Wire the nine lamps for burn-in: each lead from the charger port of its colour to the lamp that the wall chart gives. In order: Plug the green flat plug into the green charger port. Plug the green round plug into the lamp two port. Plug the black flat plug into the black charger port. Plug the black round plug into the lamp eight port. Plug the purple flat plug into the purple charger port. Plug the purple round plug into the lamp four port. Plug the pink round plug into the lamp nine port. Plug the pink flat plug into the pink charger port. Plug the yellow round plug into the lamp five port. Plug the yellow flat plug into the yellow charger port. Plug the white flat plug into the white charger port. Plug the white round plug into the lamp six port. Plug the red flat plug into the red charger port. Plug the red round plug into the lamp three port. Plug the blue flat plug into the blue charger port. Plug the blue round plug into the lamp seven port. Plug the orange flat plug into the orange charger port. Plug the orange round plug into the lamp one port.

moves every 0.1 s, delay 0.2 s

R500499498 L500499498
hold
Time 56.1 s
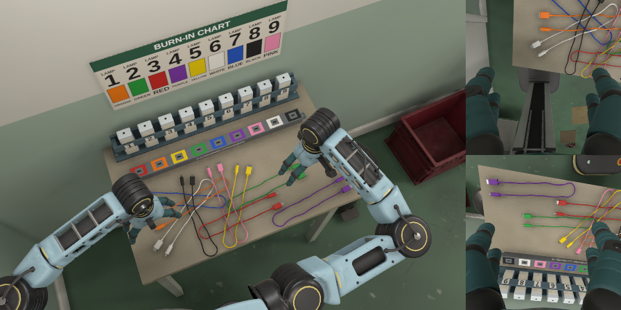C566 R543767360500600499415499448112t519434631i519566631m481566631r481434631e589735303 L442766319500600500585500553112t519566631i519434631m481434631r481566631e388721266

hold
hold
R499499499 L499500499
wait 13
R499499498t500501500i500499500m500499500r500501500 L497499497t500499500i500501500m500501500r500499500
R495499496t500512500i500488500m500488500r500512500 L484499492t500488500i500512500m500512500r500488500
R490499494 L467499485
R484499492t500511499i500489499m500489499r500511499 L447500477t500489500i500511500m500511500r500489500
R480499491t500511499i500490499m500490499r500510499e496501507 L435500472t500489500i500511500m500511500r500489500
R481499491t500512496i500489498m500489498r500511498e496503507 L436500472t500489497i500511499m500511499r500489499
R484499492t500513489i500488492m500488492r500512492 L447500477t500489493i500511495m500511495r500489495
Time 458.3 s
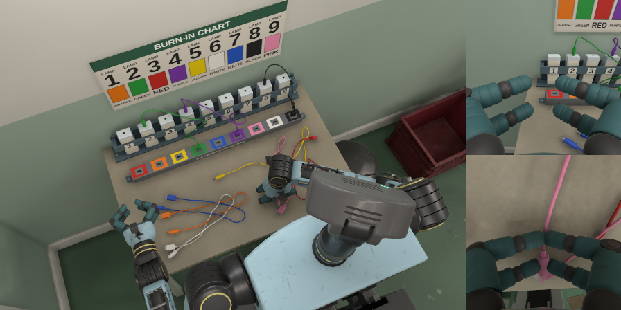C566 R527829360500600500595500531000t519495609i519507609m481511608r481489608e601779344 L421788339462509592592500538022t519519609i519481609m481481610r481519609e473763222

R502461505504498502500
R503446511507495505500
R505435520512492510500e514488518
R507432530517488514500e523484522
R509434539521486518500e533480521
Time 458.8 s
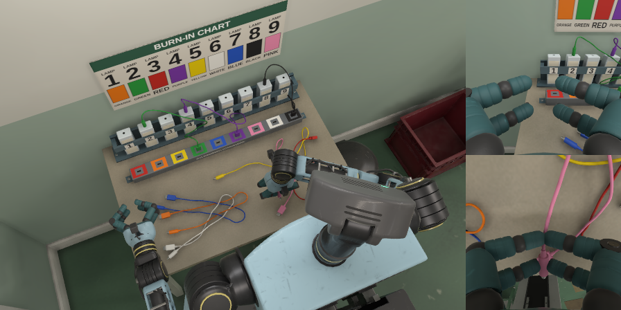C566 R527816362496600504594502534000t519495609i519507609m481511608r481489608e602778346 L421788339462509592592500538022t519519609i519481609m481481610r481519609e473763222

R510438547522486520500e541477517
R510444553522487522500
R510449558522488523500
R510455561522490523500
R510459564523492523500
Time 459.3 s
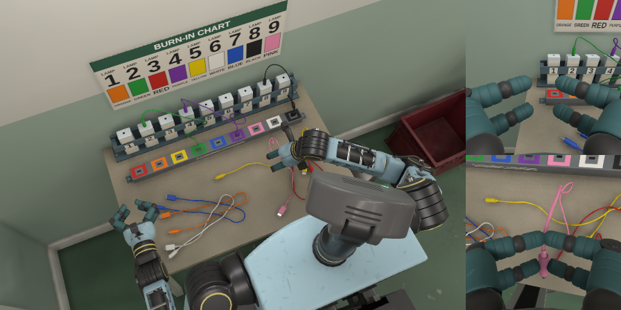C566 R529791380468590528584514552000t519495609i519507609m481511608r481489608e615770353 L421788339462509592592500538022t519519609i519481609m481481610r481519609e473763222

R510463566523495523500
R510466569524499523500e530483491
R510470571525503521500
R509474573526507519500
R508480573528512517500
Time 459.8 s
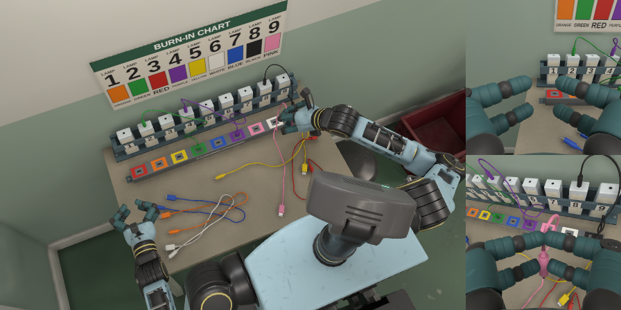C566 R532775407440564548574521564000t519495609i519507609m481511608r481489608e632762352 L421788339462509592592500538022t519519609i519481609m481481610r481519609e473763222

R506487572529515514500
R505495569530518511500
R503504564529520507500
R502515557527520504500
R500526550524519501500
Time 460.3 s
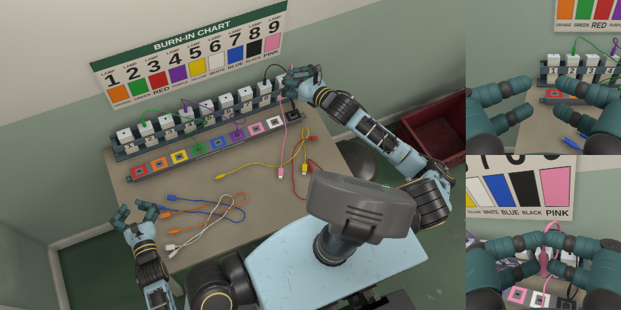C566 R535767438441527576581514557000t519495609i519507609m481511608r481489608e627768349 L421788339462509592592500538022t519519609i519481609m481481610r481519609e473763222

R498536539519516500500
R496542528514512499500
R495540515
R495533507
R497520502
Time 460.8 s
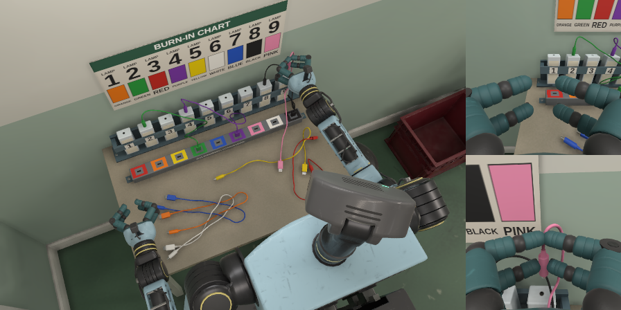C566 R535778457460502591591501540000t519495609i519507609m481511608r481489608e597781341 L421788339462509592592500539022t519519609i519481609m481481610r481519609e473764222

R499510501
hold
hold
hold
hold
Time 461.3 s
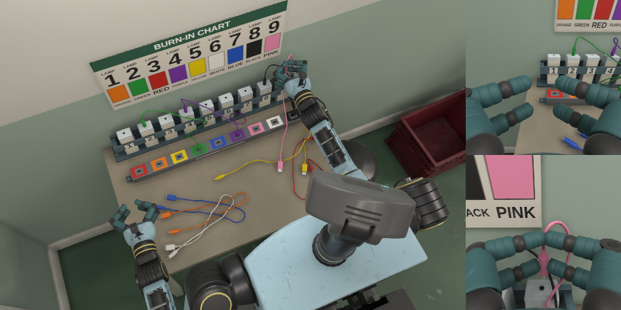C566 R534785458461500592592500539000t519495609i519507609m481511608r481489608e587782338 L421788339462509592592500538022t519519609i519481609m481481610r481519609e473763222

hold
R500503501494500497500
R499507501488500495500e526494518
R498511502485500494500e530491523
R499512501486500494500
R500511500490500496500
R500508500
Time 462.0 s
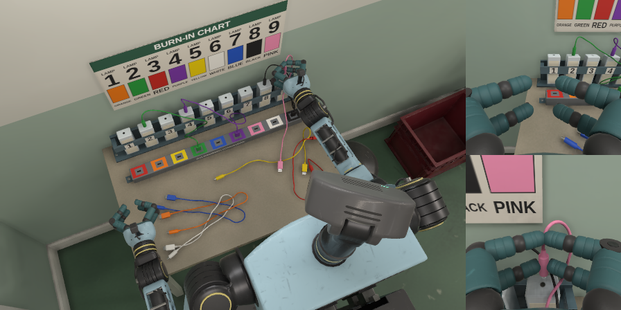C566 R533787459462511592592500539000t519495609i519507609m481511608r481489608e592781342 L421788339462509592592500538022t519519609i519481609m481481610r481519609e473763222

R500505499
R500503500
R500502500
R500501501
R500500501
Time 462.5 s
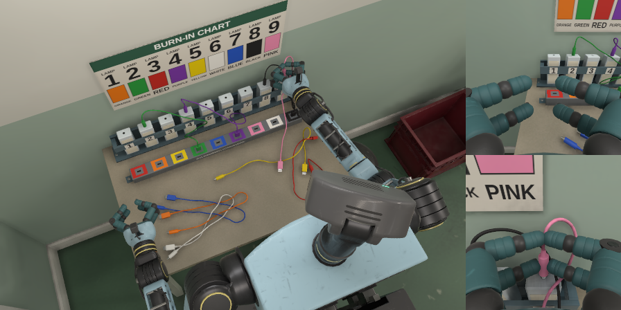C566 R533791459462520590592500538000t519495609i519507609m481511608r481489608e596779346 L421788339462509592592500538022t519519609i519481609m481481610r481519609e473763222

R500500501
R500500501
R500500501502500501500
R501500500506500503500
R502500497510500504500
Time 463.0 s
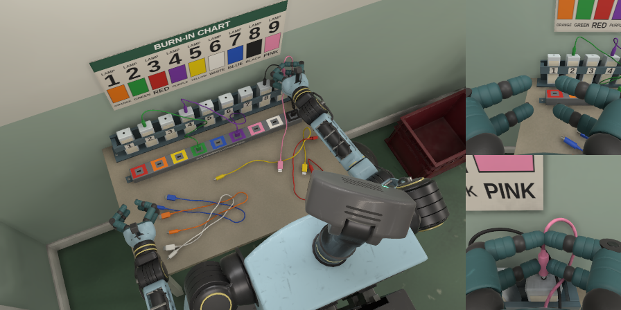C566 R532791460462520590592500539000t519495609i519507609m481511608r481489608e595779346 L421788339462509592592500538022t519519609i519481609m481481610r481519609e473763222

R503500495514500506500
R503501494515500506500
R503502494512500504500
R502503496
hold
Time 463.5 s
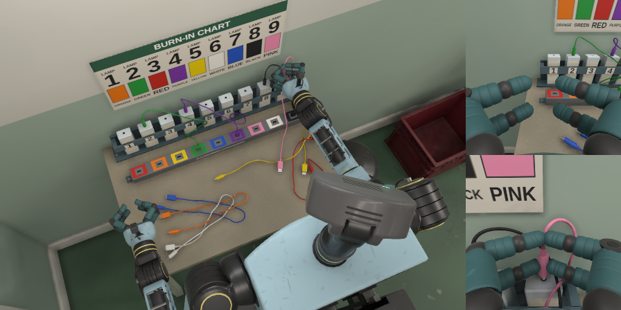C566 R533790459461506592592501539000t519495609i519507609m481511607r481489608e587781340 L421788339462509592592500538022t519519609i519481609m481481610r481519609e473763222

hold
hold
hold
hold
R501503500500500501500t500506495i500490493m500492495r500509494
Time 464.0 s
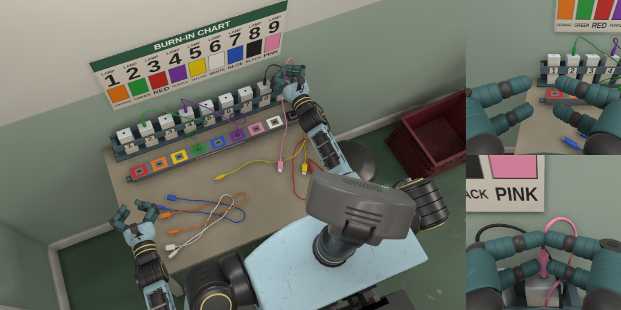C566 R533790458461500592592499539000t519495609i519507609m481511608r481489608e583781337 L421788339462509592592500538022t519519609i519481609m481481610r481519609e473763222

R501504500t500508493i500487490m500489492r500512491
R501506500t500509493i500487489m500488491
R501508500
R501510501r500512491
R502511501
hold
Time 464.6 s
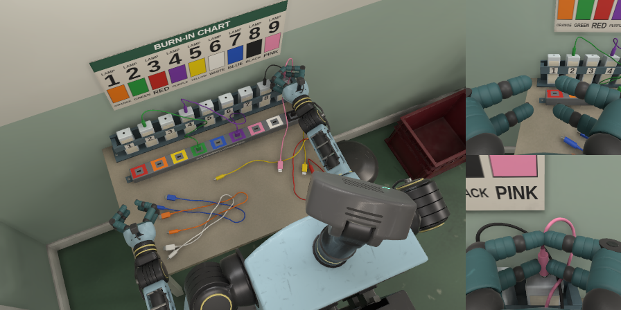C566 R533791458461499592592500539000t519495609i519506608m481510607r481490608e582781337 L421788339462509592592500538022t519519609i519481609m481481610r481519609e473763222

hold
hold
hold
hold
R501502499
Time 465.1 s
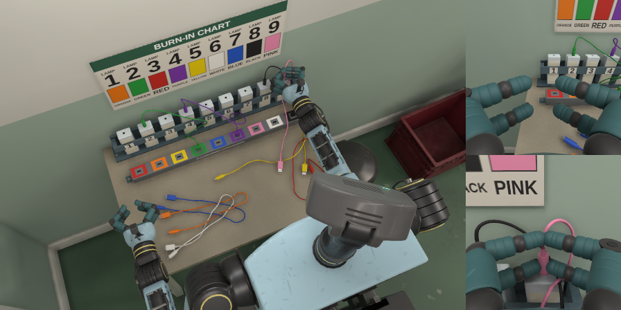C566 R533792458461499592592500539000t519495609i519506608m481510607r481490608e581781337 L421788339462509592592500538022t519519609i519481609m481481610r481519609e473763222

R501500498t500505495i500491492m500492494r500509493
R501499497t500496498i500501497m500500498r500500498
R502499495t500488500i500511500m500507501r500493501
R503499491t500486501i500513501m500508501r500491501
R505498488m500508502r500491502
